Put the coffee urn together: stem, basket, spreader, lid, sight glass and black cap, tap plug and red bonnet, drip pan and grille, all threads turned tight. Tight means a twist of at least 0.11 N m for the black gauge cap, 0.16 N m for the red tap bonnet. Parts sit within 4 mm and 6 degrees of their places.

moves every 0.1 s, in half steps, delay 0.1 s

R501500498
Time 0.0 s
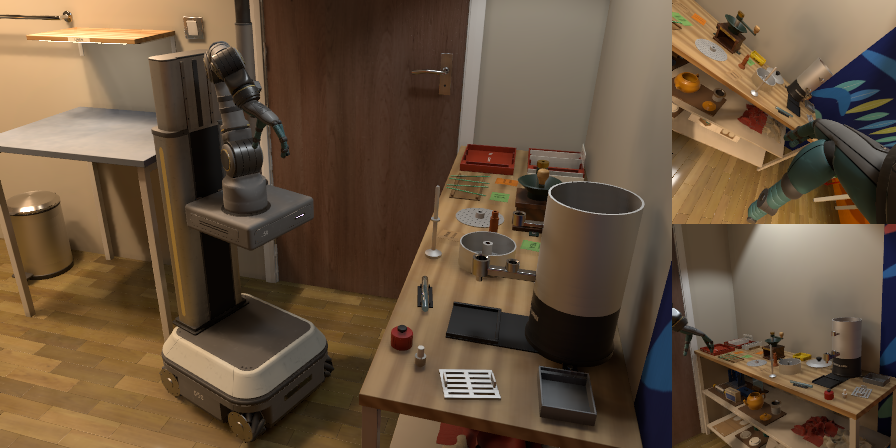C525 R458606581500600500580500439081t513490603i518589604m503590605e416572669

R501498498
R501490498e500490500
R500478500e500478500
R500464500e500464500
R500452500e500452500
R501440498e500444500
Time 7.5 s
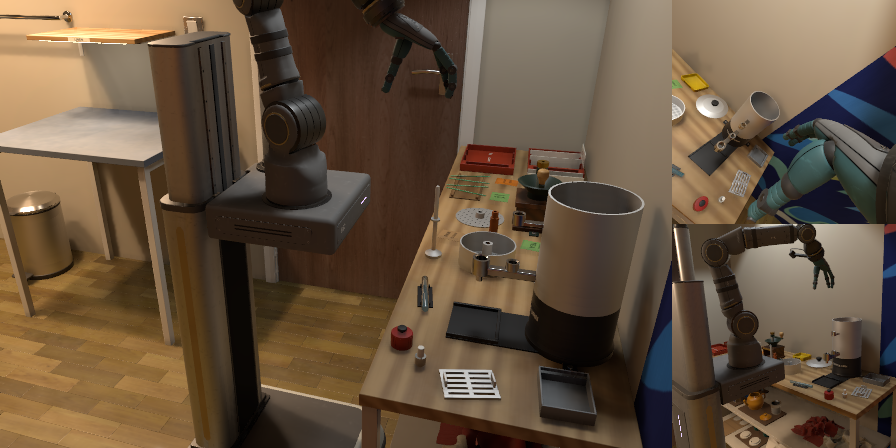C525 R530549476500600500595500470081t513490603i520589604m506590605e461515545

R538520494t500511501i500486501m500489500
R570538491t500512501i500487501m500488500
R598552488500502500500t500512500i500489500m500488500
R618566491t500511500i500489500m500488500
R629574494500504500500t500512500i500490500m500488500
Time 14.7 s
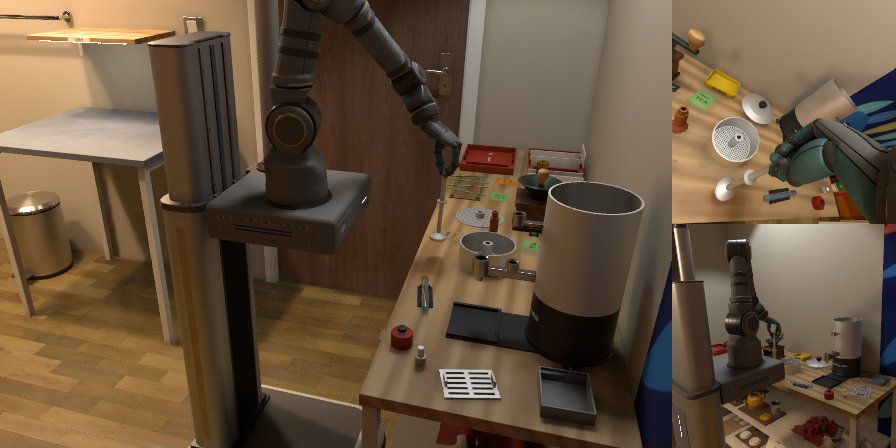C525 R559609553500600500570500428001t513532604i520544606m505547605e486514541

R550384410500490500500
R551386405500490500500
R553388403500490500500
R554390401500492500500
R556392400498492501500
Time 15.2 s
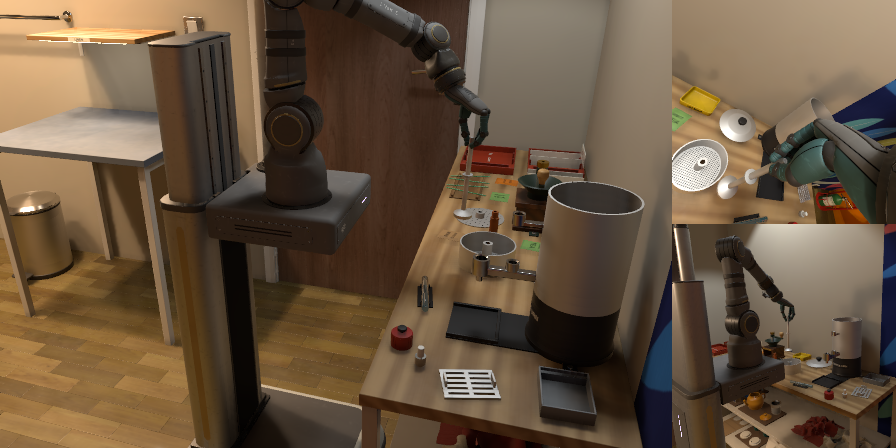C525 R569585534500600501574501433001t513532604i520544606m505547605e474513540

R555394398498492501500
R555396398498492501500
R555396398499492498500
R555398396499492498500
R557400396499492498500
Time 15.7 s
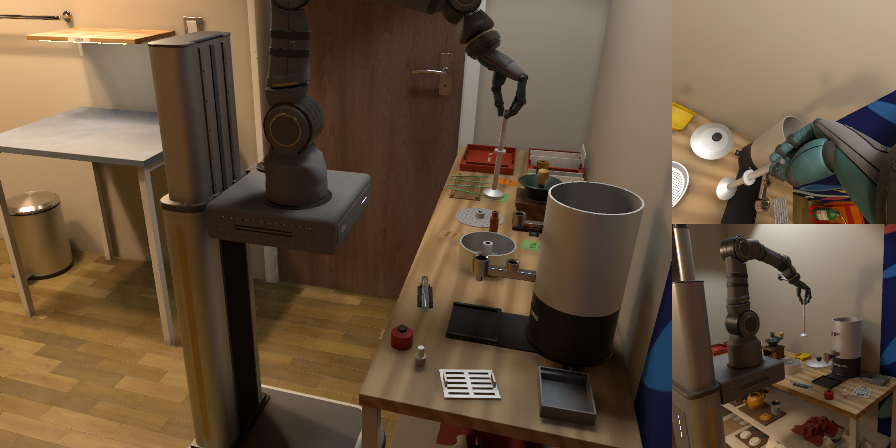C525 R580565516500600501577501437000t513536603i520543605m505544604e480513537

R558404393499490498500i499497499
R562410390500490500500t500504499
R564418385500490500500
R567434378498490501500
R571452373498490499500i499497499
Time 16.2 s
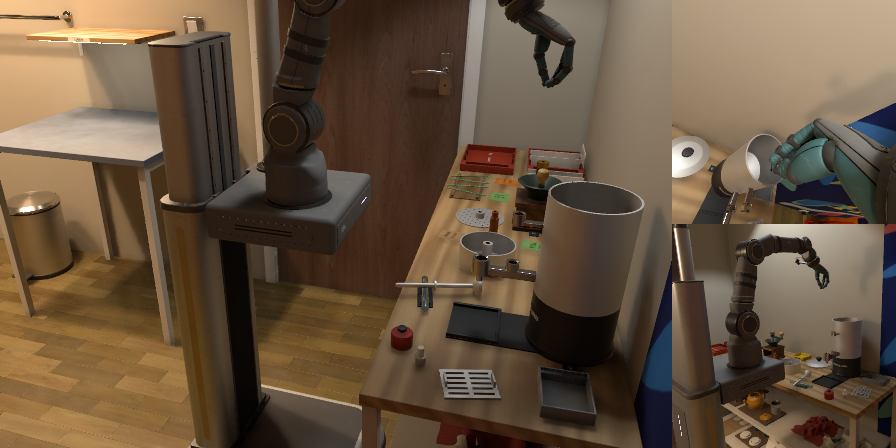C525 R592548495499600501581501442000t513536604i520543605m505544604e495516530

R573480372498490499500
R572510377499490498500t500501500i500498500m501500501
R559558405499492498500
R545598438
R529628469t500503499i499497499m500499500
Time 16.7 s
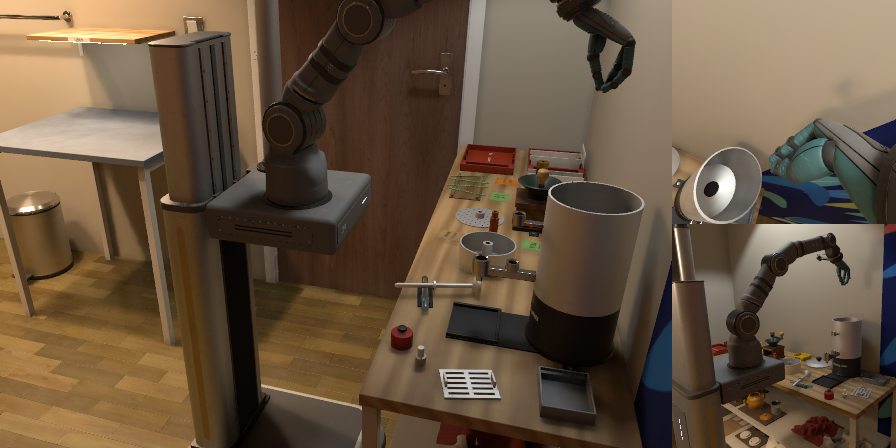C525 R604552474499600500584501446000t513535604i520543606m506544605e513527518

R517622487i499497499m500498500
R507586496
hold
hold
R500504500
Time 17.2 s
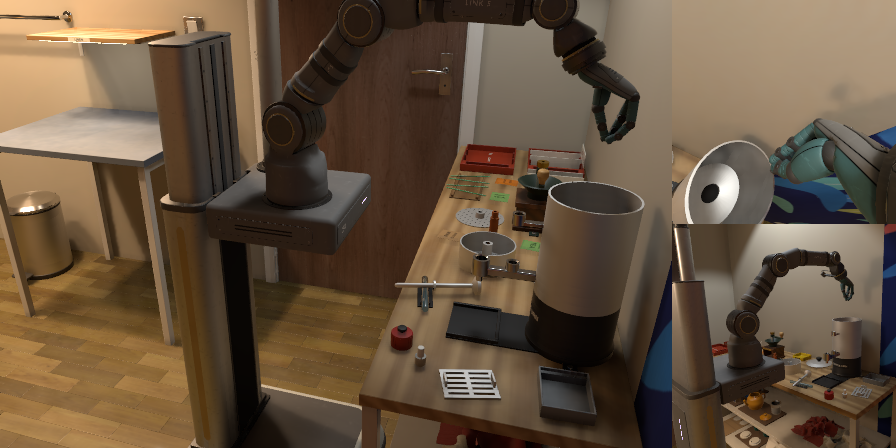C525 R606567473500600500585500447000t513535604i520542606m506543605e512527518

hold
R500500500
R491506506504502501500t500501500i500500499m500501500
R479514514509504504500t500494500i501509501m500507500
R458532530519510507500t500488500i501513501m500513500
R438548546526514512500t500487500i500513500m500512500
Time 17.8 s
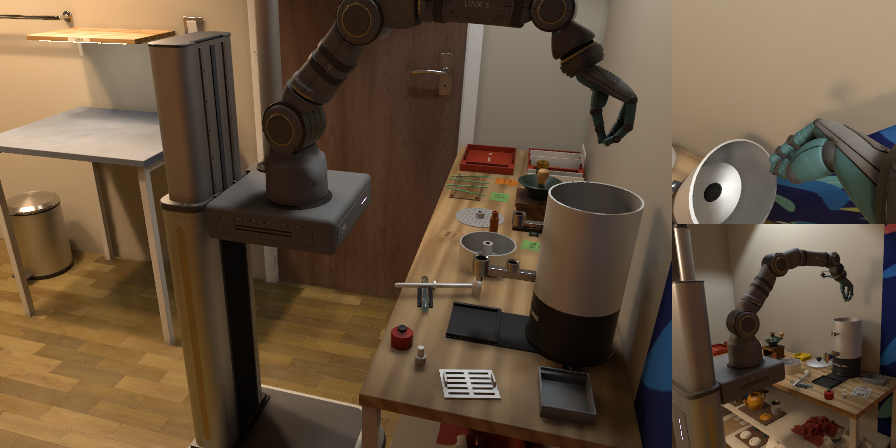C525 R605569474500600502584501446000t513534604i520544605m506545605e511526518

R421564561531522516500
R409572570534528518500
R406580573530534521500
R406586573525540522500
R411592570518544522500
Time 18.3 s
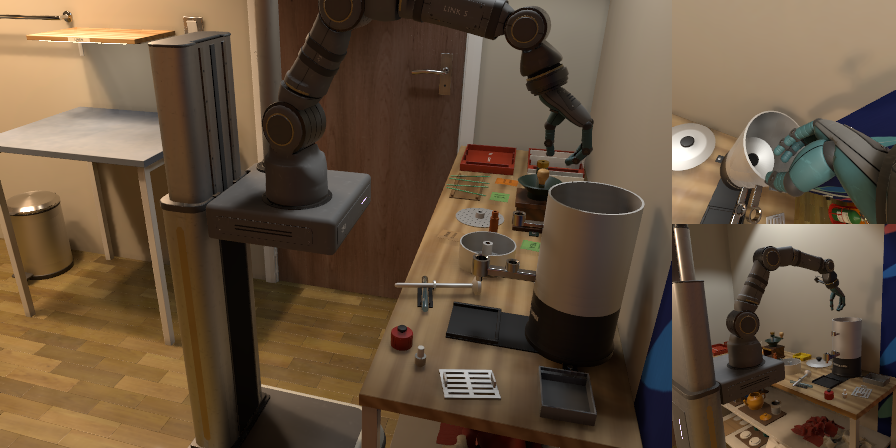C525 R591580485492598521575519437022t513522604i520557605m506557605e503520523

R416596566510546520500
R422602563502548516500
R427608559495550512500
R432616556489550507500
R435620553486550502500
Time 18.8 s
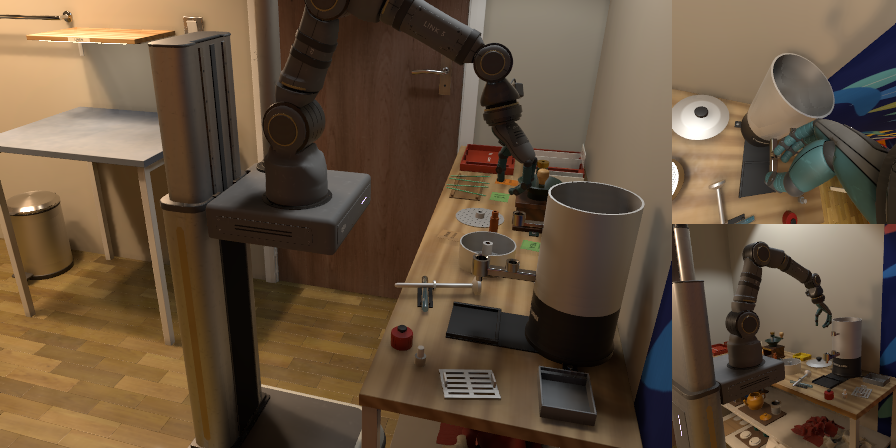C525 R575598498489595530550532419023t513522604i520557605m506557605e497517529

R439624550482548495500
R441626549478546489500
R442628547477542483500
R446630546475540478500
R453626542477536475500
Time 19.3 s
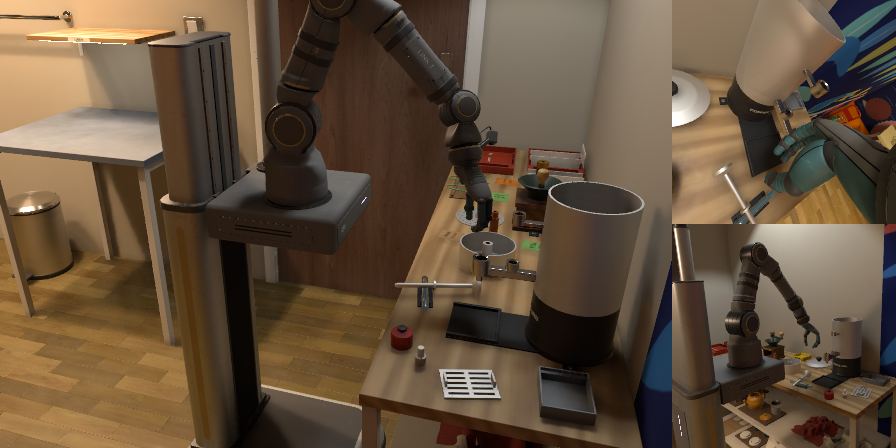C525 R563625508501598519521518404023t513522604i520557605m506557605e502518535

R460618536478532473500
R460612529482528478500e584564604
R460594521488522485500e563580655
R480560510490516484500e526590690
R497532505490510484500e500586676
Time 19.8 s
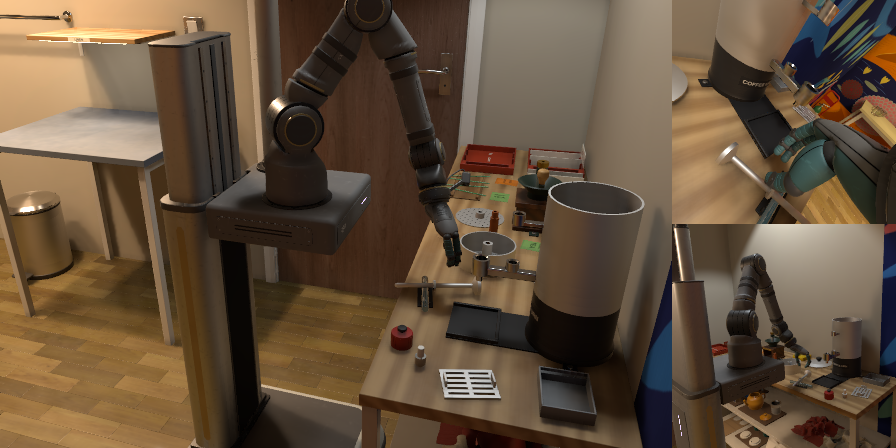C525 R555646514516599506504505400023t513522604i520557605m506557605e515527549

R511516501491506482500
R511516501
R506518500
R502516499
R500512500e500524523
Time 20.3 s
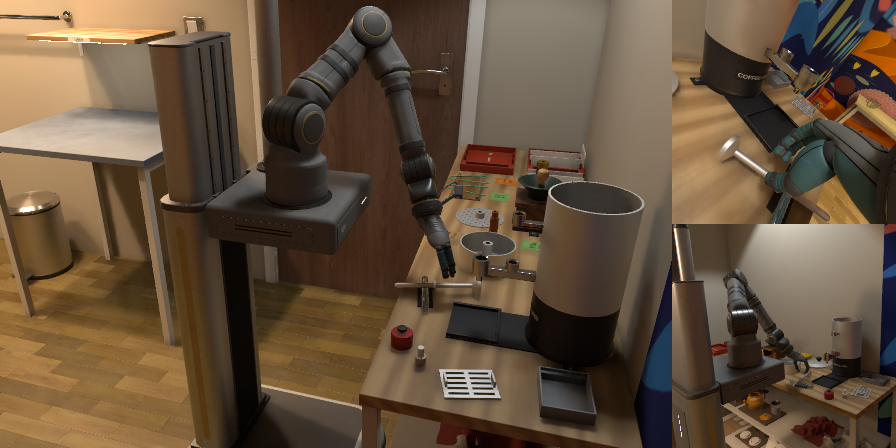C525 R555651515524597500500500400023t513522604i520557605m506557605e515540574

R499508498
hold
hold
hold
hold
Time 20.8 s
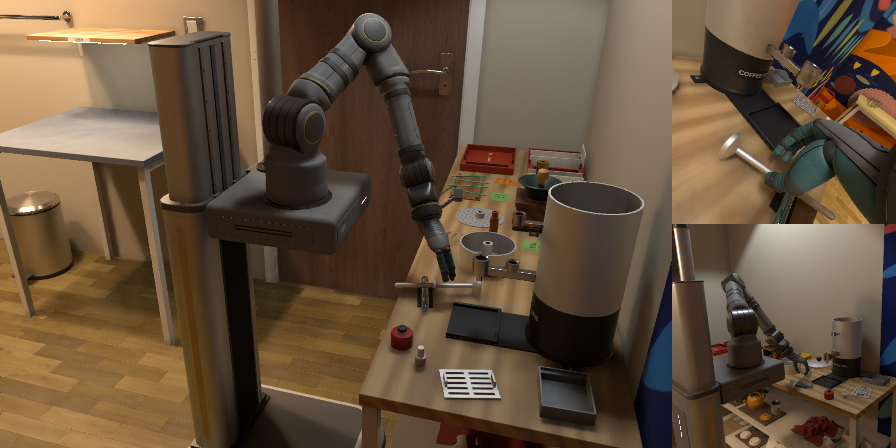C525 R555653515524597500500500400023t513522604i520557605m506557605e515543577

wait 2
R500512500498498501500
R502524499499496502500e506538523
R502532499
R501532498
R501526498
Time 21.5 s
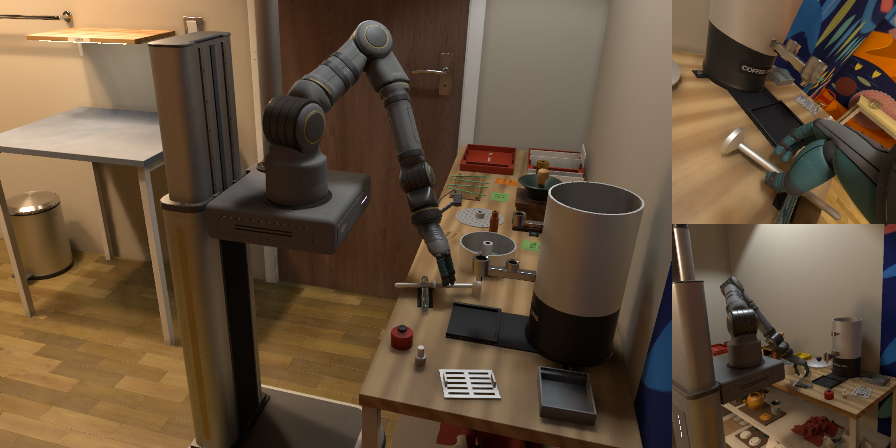C525 R555657515523597500501499400023t513522604i520557605m506557605e516549580

R499522498
R499514498
hold
hold
Rt500503500i500497500m500498500
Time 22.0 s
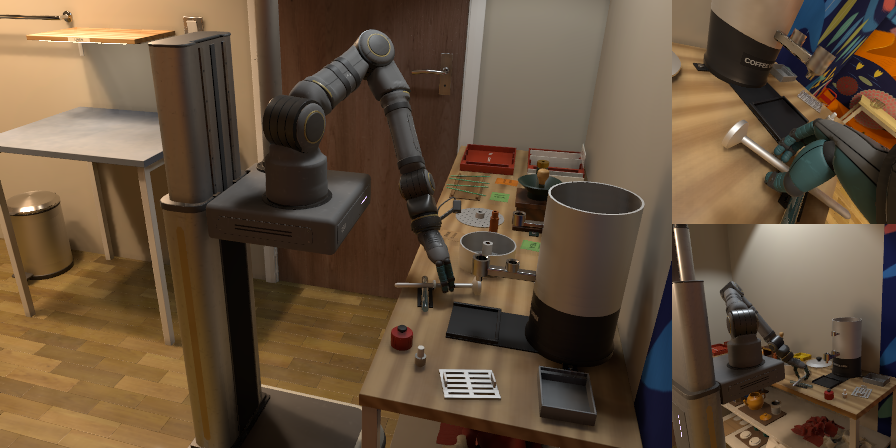C525 R555660515523597500501499400023t513522604i520557605m506557605e517552581

Rt500505500i500495500m500495500
Ri500494500
Rt500504500i500494500m500495500
Rt500503500i500494500m500495500
Rt500503500i500494500m500495500
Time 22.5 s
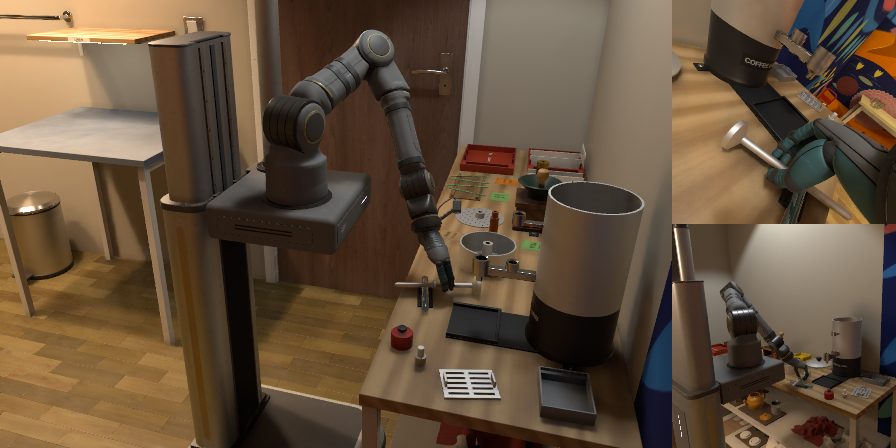C525 R555660515523597500501499400011t513527604i520550606m506551605e517552581

Rt500504500i500494499m500495500
Rt500499500i499499499m500495500
Rt500502499i499497499m500499499
Rt501507498i499496499m499499499
Rt501511497i499495499m499498498
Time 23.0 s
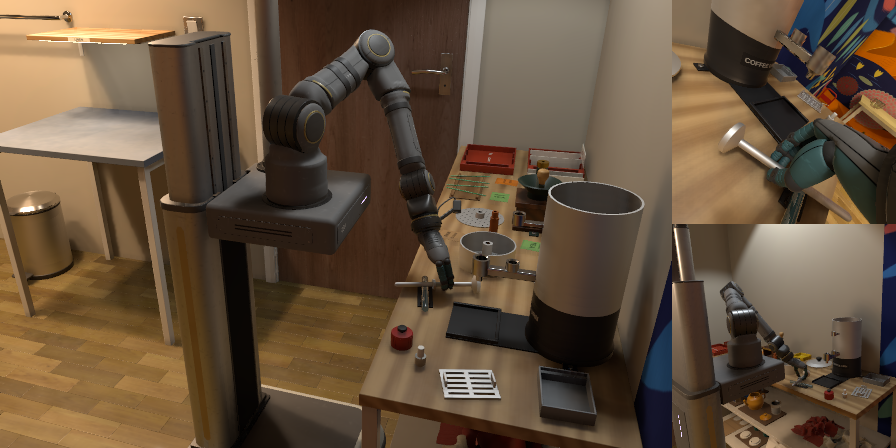C525 R555660515523597500501500400007t513526605i520546605m506547605e517552581

hold
hold
R501484498
R501470498499498502500t501508498m500497499
R502460499492492510500e488454480
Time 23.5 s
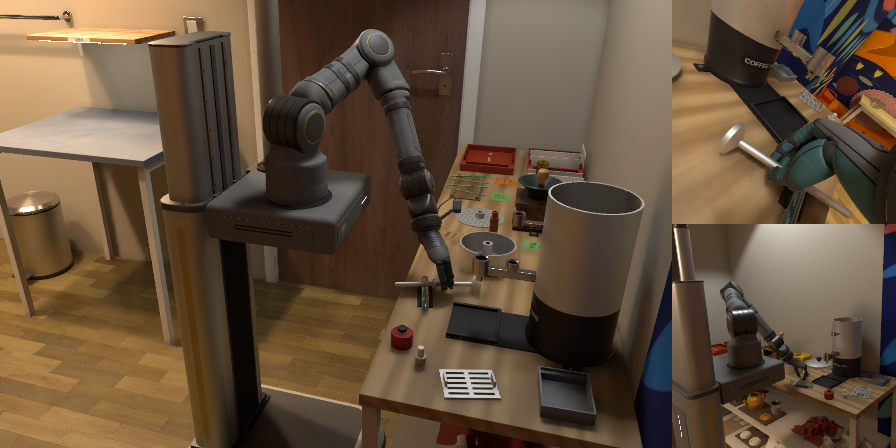C525 R556659515523597500501500400006t512528604i520546606m505547605e517552581

R504458499487486520500e488454478
R504464501481480530500
R507470502478478535500
R507474504475476538500
R507476504475474538500
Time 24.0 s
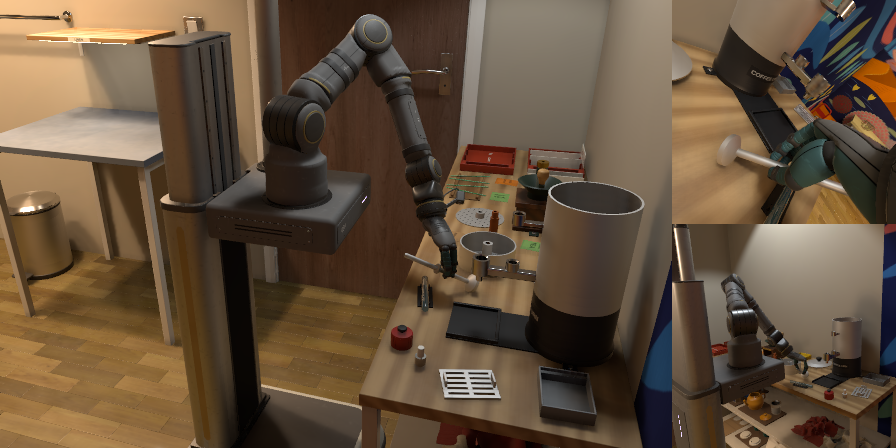C525 R556652515507599490514489402005t512529604i520546606m505547605e515543576

R507478504475474538500
R507480504475474538500
R510482506475474538500
R509482504475474538500
R509484504475474538500
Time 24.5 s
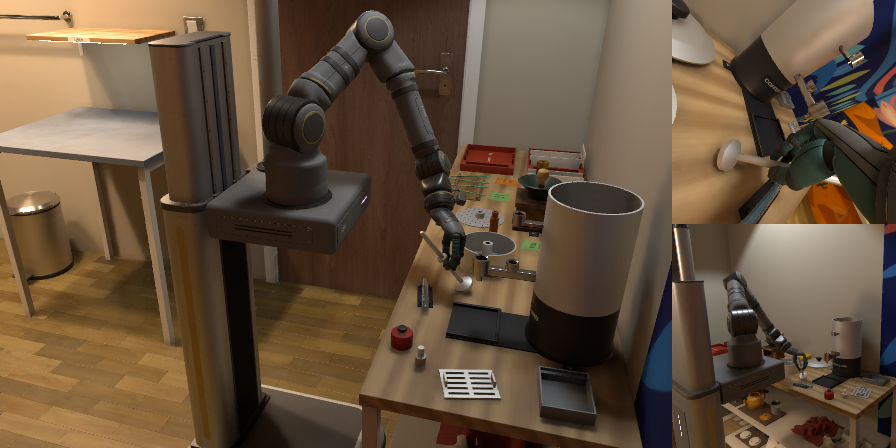C525 R557648516485595473535479409005t512529604i520546606m505547605e516542574

R507484504475474538500
R508486506475474538500
R508486506475474538500
R508488506475474538500
R507490504473474538500
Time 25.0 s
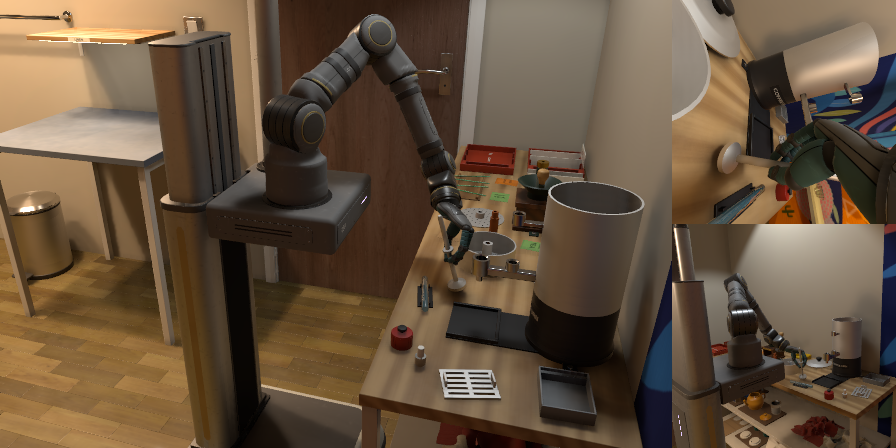C525 R558645516470585456553476419005t512529604i520546606m505546605e517544575

R507492504473474538500
R505492505473474538500
R505494505474474536500
R505494505475474538500
R505498505475474538500
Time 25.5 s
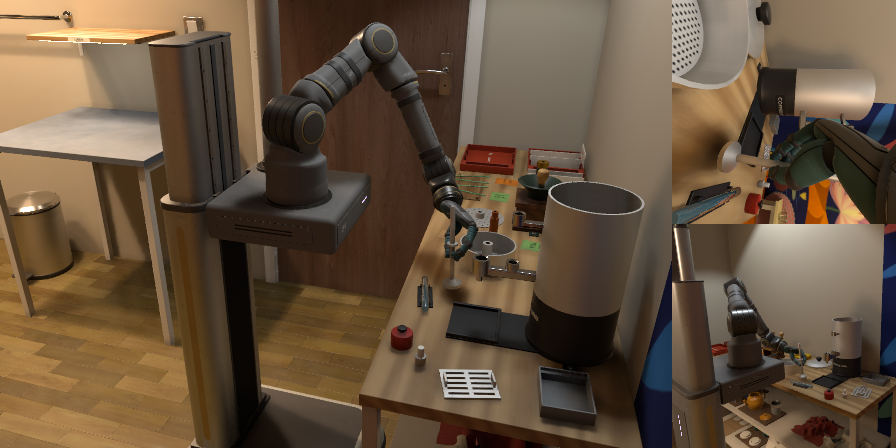C525 R558643517460564435573479435005t512529604i520546606m505546605e518549578

R503498503475474538500
R503502503475476538500
R503504503475476538500
R503508503475476538500
R502510501476476535500
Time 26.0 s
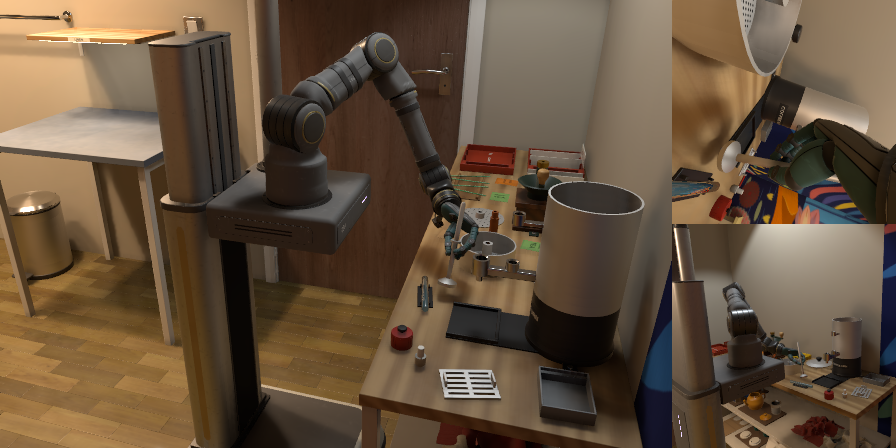C525 R559642517459542419587490451005t512529604i520546606m505546605e519554581

R501510502479478530500
R500510500484482525500
R500512500490488515500
R500516500
R499516498
